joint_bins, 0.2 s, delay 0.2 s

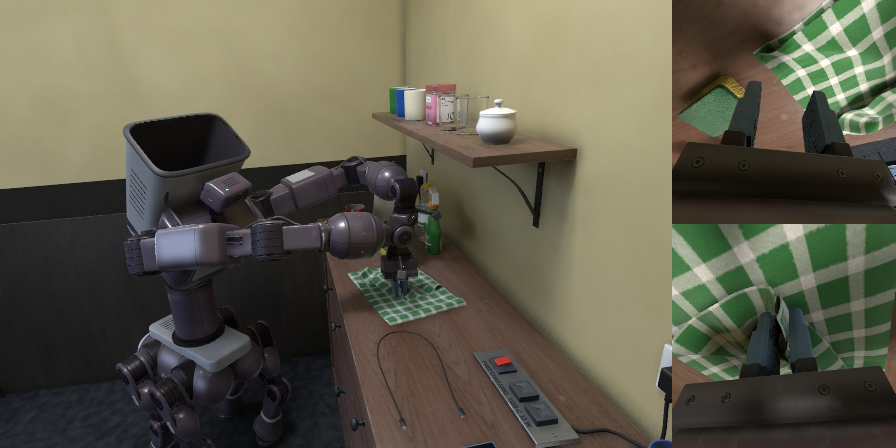R joints 143 10 -100 41 -65 82 103, 790 201 901, 0 0 -100, -70 -71 0, 12. L joints -47 123 93 97 103 -89 44, 704 387 968, 1 0 -100, 18 -98 1, 41. Torso joints 65. Camera 1368 -771 1509, -60 73 -33, 79 62 -6

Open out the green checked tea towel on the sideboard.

128 128 128 128 128 128 128 17 128 128 128 128 128 128 128 112 128
